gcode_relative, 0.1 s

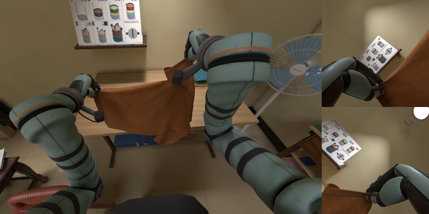R 462 -121 1260, 65 -1 -76, 76 0 65, 0, tips 14 32 105, 18 41 105, 4 40 106. L 463 181 1152, 62 -1 -79, -79 0 -62, 0, tips 12 -32 105, 19 -43 106, 2 -42 106. Base. Head -5 42. Camera 118 -8 1415, 68 -7 -73, -9 -100 1

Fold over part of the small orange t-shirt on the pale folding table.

T1 G91 G1 X0.4 Y0.2 Z-9.3 A0.0 B0.4 C0.2 S0.0
T2 G91 G1 X0.2 Y0.2 Z-9.4 A-0.2 B0.6 C0.0 S0.0
